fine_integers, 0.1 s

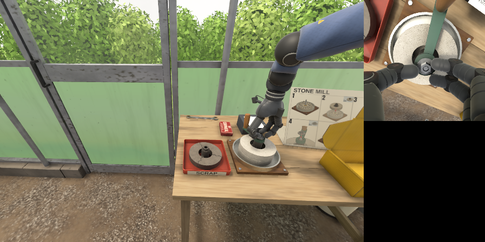R 687 -270 928, -1 -1 -100, 50 -87 0, 18, tips 0 -21 159, 15 20 160, -15 19 160. Base. Head 7 32. Camera 144 5 1331, 84 10 -54, 12 -99 0
68723,-27046,92825,30309,8056,-123,1806,0,-2092,15867,1517,1985,15990,-1517,1945,16017,0,0,0,1197,5659

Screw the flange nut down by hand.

68749,-27038,92806,30313,8048,-129,1593,0,-1787,15868,1517,1731,15985,-1517,1701,16018,-2,0,1,1197,5659
